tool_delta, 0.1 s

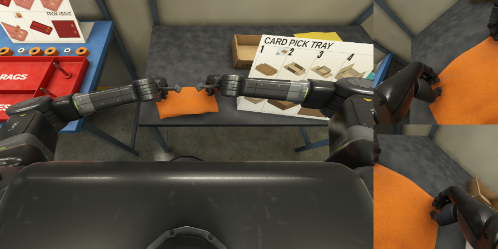R 110 558 409, -7 100 5, -10 -5 99, 12, tips 15 37 123, 21 64 125, 4 63 125, -13 64 121, -27 66 109. L -106 558 395, 7 100 5, 0 5 -100, 14, tips 15 -34 123, 21 -62 125, 4 -64 125, -13 -63 122, -28 -65 109. Base. Head 0 66. Camera 573, 0 92 39, 100 0 0

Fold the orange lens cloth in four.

R499498504501500500512t500488502i500500500m500501501r500501500l500500500 L500500503500500500486t503476490i500514495m500508497r500503500l500503500
